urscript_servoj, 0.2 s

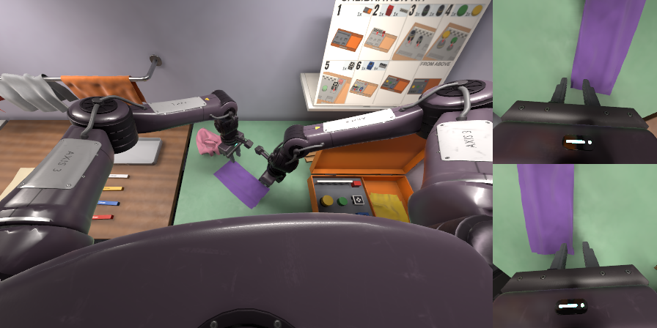R joints 85 41 -121 116 -49 -22 110, 381 -118 71, 14 15 -98, 72 -69 -1, 30. L joints 79 8 -107 66 -67 4 16, 500 3 71, -8 -9 -99, -72 69 0, 30. Torso joints 800. Base. Head -6 62. Camera 121 -9 712, 47 -5 -88, -10 -99 0
servoj([1.4785, 0.7221, -2.1037, 2.0183, -0.8468, -0.3860, 1.9270]) # right
rq_move(186) # right
servoj([1.3851, 0.1381, -1.8716, 1.1537, -1.1620, 0.0723, 0.2730]) # left
rq_move(185) # left
set_torso([0.800])
set_base([0.000, 0.000, 0.0000])
set_head([-0.1005, 1.0790])

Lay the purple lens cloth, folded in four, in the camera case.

servoj([1.5121, 0.7199, -2.1070, 1.9982, -0.8426, -0.3060, 1.7401]) # right
rq_move(163) # right
servoj([1.3636, 0.2543, -1.8084, 1.3272, -1.1746, -0.0199, 0.4903]) # left
rq_move(162) # left
set_base([0.000, 0.000, 0.0002])
